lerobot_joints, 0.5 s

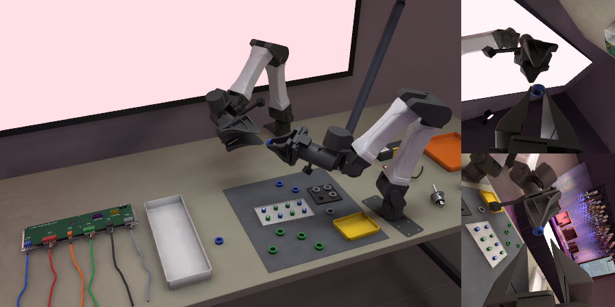R joints 21 12 120 -26 20 92, 357 3 1073, -2 100 -9, 29 10 95, 44. L joints 22 -16 157 -64 55 30, 344 61 1070, 53 -83 20, 82 44 -37, 24. Camera 982 1032 1766, -39 -76 -53, -88 47 -3
{"right_j1.pos": 21.2, "right_j2.pos": 11.7, "right_j3.pos": 119.8, "right_j4.pos": -26.0, "right_j5.pos": 20.4, "right_j6.pos": 92.2, "right_grip.pos": 59, "left_j1.pos": 22.0, "left_j2.pos": -16.5, "left_j3.pos": 156.6, "left_j4.pos": -64.0, "left_j5.pos": 55.3, "left_j6.pos": 30.1, "left_grip.pos": 32}

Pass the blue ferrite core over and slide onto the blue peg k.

{"right_j1.pos": 22.1, "right_j2.pos": 11.5, "right_j3.pos": 121.9, "right_j4.pos": -34.0, "right_j5.pos": 19.5, "right_j6.pos": 97.7, "right_grip.pos": 59, "left_j1.pos": 25.1, "left_j2.pos": -17.0, "left_j3.pos": 159.0, "left_j4.pos": -69.2, "left_j5.pos": 57.4, "left_j6.pos": 30.8, "left_grip.pos": 28}
